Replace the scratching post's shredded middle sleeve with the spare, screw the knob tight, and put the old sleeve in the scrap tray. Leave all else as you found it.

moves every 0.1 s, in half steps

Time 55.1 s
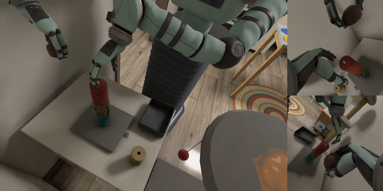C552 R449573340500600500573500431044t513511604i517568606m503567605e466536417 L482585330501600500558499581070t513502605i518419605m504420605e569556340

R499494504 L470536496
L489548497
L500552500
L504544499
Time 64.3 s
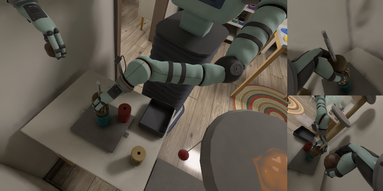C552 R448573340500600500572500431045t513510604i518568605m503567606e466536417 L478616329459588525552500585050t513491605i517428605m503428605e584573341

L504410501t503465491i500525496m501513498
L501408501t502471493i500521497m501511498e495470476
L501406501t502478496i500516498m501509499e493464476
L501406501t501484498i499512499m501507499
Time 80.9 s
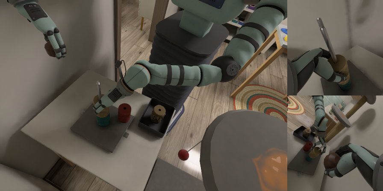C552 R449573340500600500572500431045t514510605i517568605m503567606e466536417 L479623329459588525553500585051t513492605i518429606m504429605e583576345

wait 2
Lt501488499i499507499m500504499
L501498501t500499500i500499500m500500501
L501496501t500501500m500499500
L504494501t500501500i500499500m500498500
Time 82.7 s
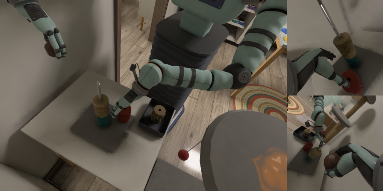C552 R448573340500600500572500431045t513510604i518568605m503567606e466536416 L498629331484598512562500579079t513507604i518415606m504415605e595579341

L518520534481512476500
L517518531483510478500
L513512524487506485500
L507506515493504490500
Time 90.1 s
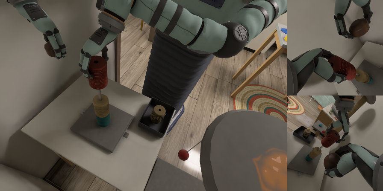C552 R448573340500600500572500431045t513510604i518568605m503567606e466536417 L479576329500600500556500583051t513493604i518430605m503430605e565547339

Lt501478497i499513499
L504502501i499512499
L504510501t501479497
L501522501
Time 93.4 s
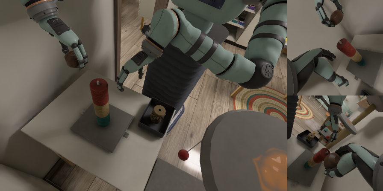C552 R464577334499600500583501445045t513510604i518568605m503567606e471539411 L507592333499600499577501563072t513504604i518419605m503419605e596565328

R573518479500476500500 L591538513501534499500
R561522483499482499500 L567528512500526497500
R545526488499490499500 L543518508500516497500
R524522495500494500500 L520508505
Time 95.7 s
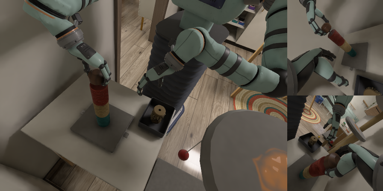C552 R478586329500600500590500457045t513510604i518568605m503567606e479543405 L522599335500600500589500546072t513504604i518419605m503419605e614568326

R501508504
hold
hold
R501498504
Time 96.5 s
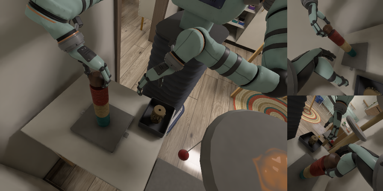C552 R478589329500600500590500457045t513510604i518568605m503567605e479544405 L522599335500600500589500546072t513504604i518419605m503419605e614568326

R503502506t502515498i499490499m501495498
R501502504500506500500
R500500503500540500500
R501498504500576500500t502517497i499488499m500494499e443544579
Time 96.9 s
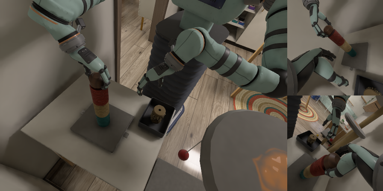C552 R478590329499600501584501446045t514510604i518568605m504567605e476547409 L522599335500600500589500546072t513504604i518419605m503419605e614568326

R502496507500596500500t501518497
R502496507499604499500
R503498506497606500500t502517498
R504498504497606500500t503515498
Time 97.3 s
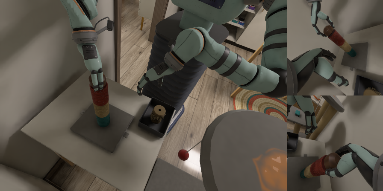C552 R478590329499600501533501406044t513511604i517569605m503568605e466552424 L522599335500600500589500546072t513504604i518419605m503419605e614568326

R503496503499606499500e504508501
R503498503499606499500t503514498i499488499
R503498503499606501500m501494499
R503496503500606503500
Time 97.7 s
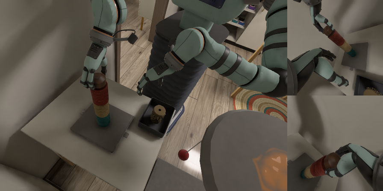C552 R478590330501600500447500415044t514511604i517569605m503568605e469554421 L522599335500600500589500546072t513504604i518419605m503419605e614568326

R504496501501608501500
R503498500501608501500t501516498i500487498m500493499
R501496501500608503500
R501496501500606503500
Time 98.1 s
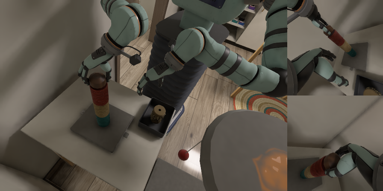C552 R478590330501600499402501481044t513510605i517568605m503567605e484556407 L522599335500600500589500546072t513504604i518419605m503419605e614568326

R501496501501602501500e589466428
R501496501501596501500t502516498i499491499m501496499
R503496503501572501500
R504496504501534501500
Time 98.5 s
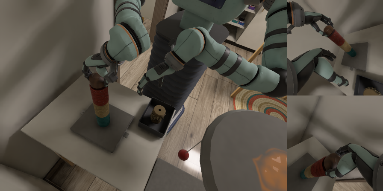C552 R478590329501600499410501543045t511510604i517567605m503567605e501546393 L522599335500600500589500546072t513504604i518419605m503419605e614568326

hold
hold
Rt504512499i500492500m500495500
R503496506501498501500t501504500i500497500m500498500
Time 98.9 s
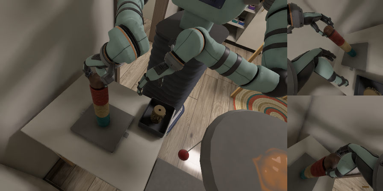C552 R478590329500600500414500550045t511511604i517568605m503568605e503544392 L522599335500600500589500546072t513504604i518419605m503419605e614568326

R503496506501496501500t500499500i500501500m500501500
R501496504500488500500t499499500i500501500m500501500
R500496503499456499500t499498500i500502500m500502500
R500496506496422499500t499497500i500502500m500502500
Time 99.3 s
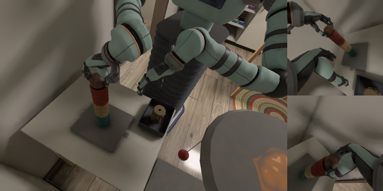C552 R478590329500600500407500536049t511509605i517571606m503570606e498550396 L522599335500600500589500546072t513504604i518419605m503419605e614568326

R502498507496404499500t500495500i500504500m501504500
R500500508497398500500t500496500i500502500
R500498506496396501500t501498500m500502500
R500496506496394501500
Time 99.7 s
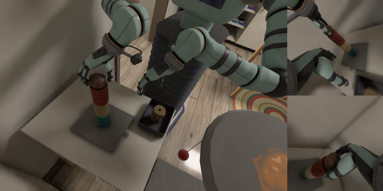C552 R478590329501600497407499462056t511505605i517574606m504574606e479557412 L522599335500600500589500546072t513504604i518419605m503419605e614568326

R500496503496394501500t501500500
R499498501497394503500
R499496501497394503500
R499496501499394501500
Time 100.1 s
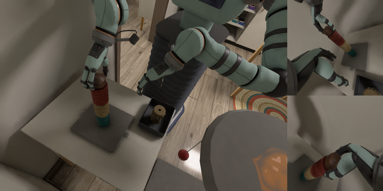C552 R479590330501600497463497407056t512505605i517573606m503574606e467555425 L522599335500600500589500546072t513504604i518419605m503419605e614568326

R499496501499394501500
R497494500500394503500
R497494500500396503500
R499494499501396501500
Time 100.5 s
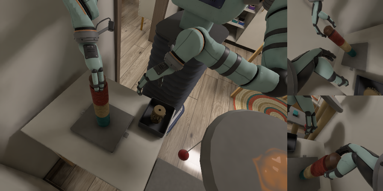C552 R478590330500600498532498405056t512505605i517573606m503574606e466552424 L522599335500600500589500546072t513504604i518419605m503419605e614568326

R501494499501398501500
R503494497501402501500
R503496500501430501500
R506496503501468501500
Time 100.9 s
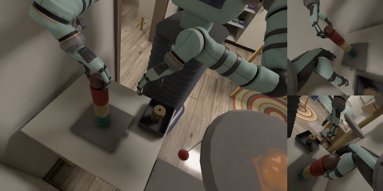C552 R478590329501600499589499455056t512505605i517573606m503574606e477544407 L522599335500600500589500546072t513504604i518419605m503419605e614568326

hold
hold
hold
hold
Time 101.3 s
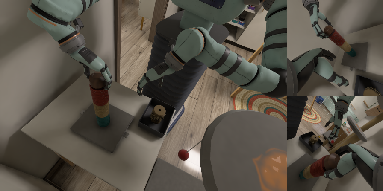C552 R478590329500600499591500458056t512505605i517573606m503574606e479543406 L522599335500600500589500546072t513504604i518419605m503419605e614568326

R501496504500502500500t501503500i500498500m500496500
R501496504500504500500t501504500i500496500m500495500
R501496504500504500500m500495500
R501496504500506500500t500504500i500496500m500495500
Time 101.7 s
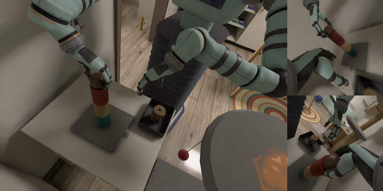C552 R478590329500600500590500456050t513508605i517571606m503570606e478544407 L522599335500600500589500546072t513504604i518419605m503419605e614568326

R503498503500514500500t500501500i501500500m500499500
R501498504500528500500t501514499i500492499m500495499
R500498503500558500500t502529494i500483497m500491497
R500496503500586500500t504538489i499476495m500487496
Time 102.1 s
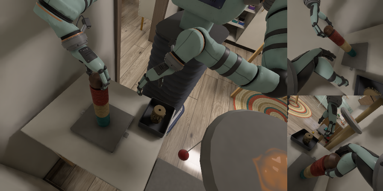C552 R478590329499600500576501435045t512510605i518568605m503567605e472548414 L522599335500600500589500546072t513504604i518419605m503419605e614568326

R501496504499598499500t503534490i499479496
R501496504499600499500t503531492m501487497
R503496503499602499500t502524494i499483497m501490498
R503496503499602499500t502517497i500487498m501492499
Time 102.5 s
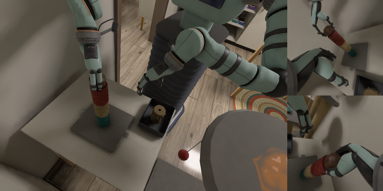C552 R478590330500600501511501401044t512512604i518568605m503568605e464549425 L522599335500600500589500546072t513504604i518419605m503419605e614568326

R503496503500602500500t502512498i500491499m501494499
R503496503499602501500t502509499i500493499m501495499
R503496503499602501500t501506500i499494500
R501496501501602501500t501505500i499495500m500496500
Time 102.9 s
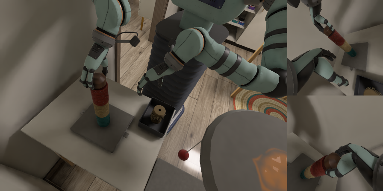C552 R478590330501600499438500422045t512511604i518569605m504568605e468549420 L522599335500600500589500546072t513504604i518419605m503419605e614568326

R501496501501602501500t501509499i499492499m500494499
R503496503501602501500t501515498i499489499m500492499
R503496503503604503500t502521496i499485498m500490498
R503496503503600503500
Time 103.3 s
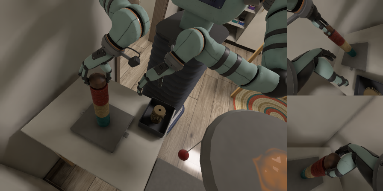C552 R478590329501600499402501478045t512511604i518568605m503567605e482550406 L522599335500600500589500546072t513504604i518419605m503419605e614568326

R503496503503578503500i499487498m501492498
R501496504501558501500t502518497i499488498
R501492501500550500500t502516498i499490499m501493499e562480462
R501492501500548500500t502514498i499491499m500494499e580488461
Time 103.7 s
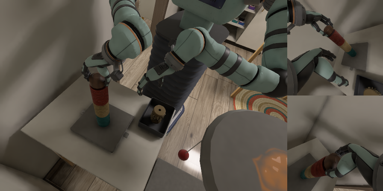C552 R478590329500600499406501533044t512510604i518568605m503567605e496546396 L522599335500600500589500546072t513504604i518419605m503419605e614568326

R503496506501532501500t503513499i500492499m500495499e565492474
Rt505512499i500493499
Rt503512499
Rt503513499i499491499m501493499
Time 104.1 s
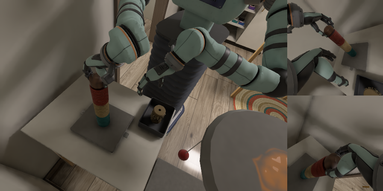C552 R478590329500600499414500551045t512510604i518568605m503568606e504545393 L522599335500600500589500546072t513504604i518419605m503419605e614568326

Rt502511499i499492499m501494499
Rt501505500i500497500m500498500
R503498506501498499500t499500500i500501500m500501500
R503498506501496499500t500499500m500502500
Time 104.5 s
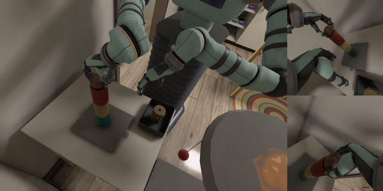C552 R478590329500600500413500550047t512510605i518569605m503568606e504546393 L522599335500600500589500546072t513504604i518419605m503419605e614568326

R501496504500492500500t500498500i500502500m500502500
R500496503500462503500t500497500i500502500m500502500e461534526
R500496506499426504500t500495500i500504500m500504500
R500498508500404503500t500496500m500504500
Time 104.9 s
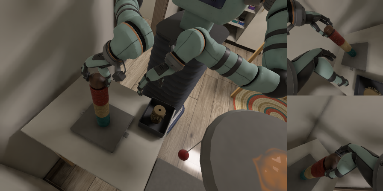C552 R478590329498600499402499522052t512507605i518572605m503572606e495553399 L522599335500600500589500546072t513504604i518419605m503419605e614568326

R500498508503396503500i500502500
R502498507503396503500i500499500m500501500
R501498504501394504500i500499500
R501496501503394503500t500501500m500499499
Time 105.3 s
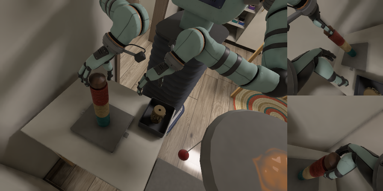C552 R479590330496600499411496455057t512504605i518574605m503575606e477557414 L522599335500600500589500546072t513504604i518419605m503419605e614568326

R499496501503394500500
R499496501504394499500
R499494501504396499500
R497494500503396497500
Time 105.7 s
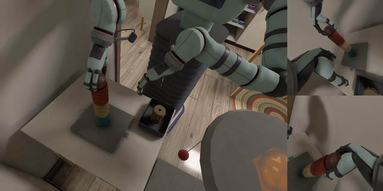C552 R479591330495600500471499404056t512505605i518574605m503574605e466553424 L522599335500600500589500546072t513504604i518419605m503419605e614568326

R497492500501394496500
R496492499501394496500
R497494497503396494500
R500494497503400494500
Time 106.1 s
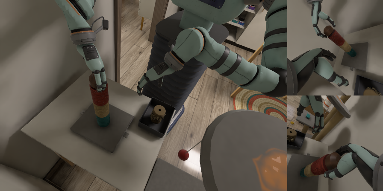C552 R478591330498600500557502418056t512505605i518573605m503574605e468550420 L522599335500600500589500546072t513504604i518419605m503419605e614568326

R501494499501406496500
R503494500500426497500
R506494503500464500500
R503496506501490501500
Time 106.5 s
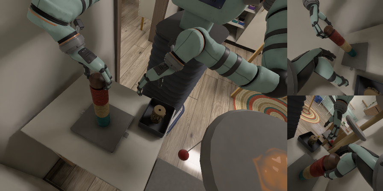C552 R478590329501600500590499457056t512505605i518573605m503574605e478544406 L522599334500600500589500546072t513504604i518419605m503419605e614568326

R500496506
hold
hold
R500498503500502500500t501504500i500495500m500495500
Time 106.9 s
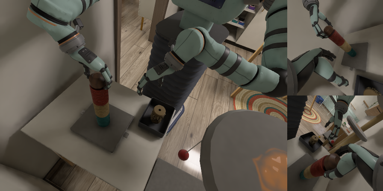C552 R478590330500600500591500458056t512505605i518573605m503574605e479543405 L522599335500600500589500546072t513504604i518419605m503419605e614568326

R503496503500504500500
R501496504t500504500i500495500m500495500
R501496504499506501500t500499500i500496500m500496500
R501496504499514501500t501510500i500494500
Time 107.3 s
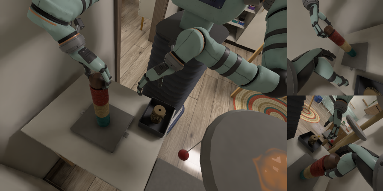C552 R478590329500600500589500455048t512508605i518569605m503568605e478544407 L522599335500600500589500546072t513504604i518419605m503419605e614568326

R501496504500528500500t502524496i500485498m501494499
R499498504500558500500t503538490i499477495m501490498
R500498503500586500500t504536489m501489497
R501498504499598499500t503534490i499476494m500487497
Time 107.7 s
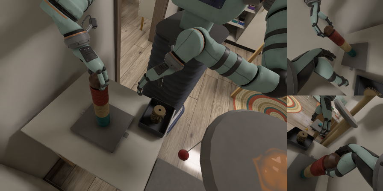C552 R478590329499600501570501429044t512511605i518568605m504567605e469549418 L522599335500600500589500546072t513504604i518419605m503419605e614568326

R501498504499602499500t503527493i499480496m500490498
R503498503499602499500t503520497i499485498m500493499
R503498503500602500500t503514498i499489498m500494499
R501498504500602500500t503510499i499491499m500496500
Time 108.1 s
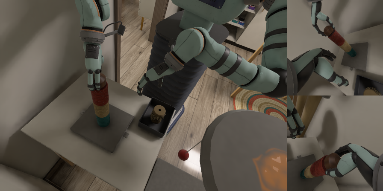C552 R478590329500600501501501400044t512511604i518568605m503568605e464548425 L522599335500600500589500546072t513504604i518419605m503419605e614568326

R501498504499602501500t503507499i499493499
R503496503499602501500t502505500i499494500m500497500
R503496503500602500500t502507499i499491499m501495499
R503498503501602501500t501512499i499488499m501494499
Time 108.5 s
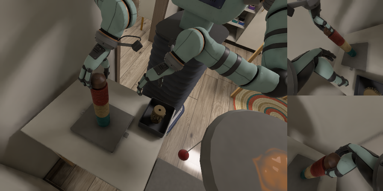C552 R478590330501600499431500428046t513510604i518569605m503568605e470549416 L522599335500600500589500546072t513504604i518419605m503419605e614568326

R501498501503602503500t501519497i499484498m501492498
R503496503503602503500t501521496i499483497m500492498
R503496503501600501500i499485498
R503496503501578501500t501519497i499486498
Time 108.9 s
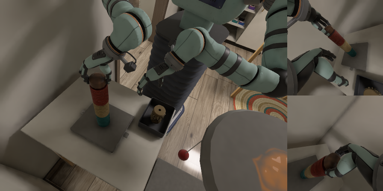C552 R478590329501600499400501506044t513510604i518567605m503567605e486549402 L522599335500600500589500546072t513504604i518419605m503419605e614568326

R504496504503556503500t502518497i499487498m501494499
R503494503501548501500t502517498i499488498
R501492501500546500500t502515498i499489498m501495499e573488465
R501496504501534501500t503514498i499490499e570496473
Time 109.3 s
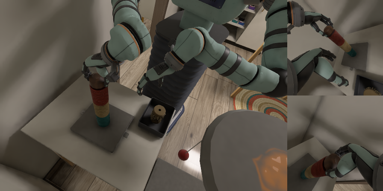C552 R478590329500600499408501540045t511510604i518567605m503567605e499546394 L522599335500600500589500546072t513504604i518419605m503419605e614568326

R504498507m500495499
R504498507501504501500
R503498506t503515498i500488498m500494499
Rt502517498i500487498m500493499
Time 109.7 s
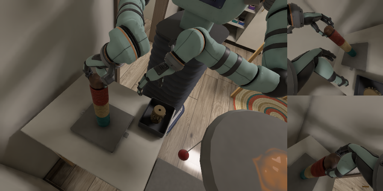C552 R478590329500600500414500551045t513511604i517568605m503568605e504545392 L522599335500600500589500546072t513504604i518419605m503419605e614568326

Ri500486498
R503498506500498500500t501509499i499493499m500497499
R503498506500496500500t500501500i499500500m500501500
Rt500499500i500501500
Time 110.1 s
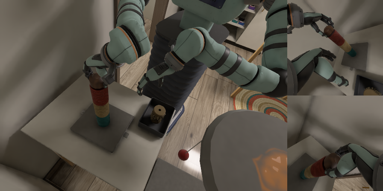C552 R478590329500600500413500549046t513510604i517569605m503568605e503546393 L522599335500600500589500546072t513504604i518419605m503419605e614568326

R501496504501496499500t500498500i500501500m500502500
R501496504500474500500t500498500i500502500m500502500e471522519
R500496503499436501500t500497500i500502500m500503500
R500498506500408503500t500496500i500504500m500504500
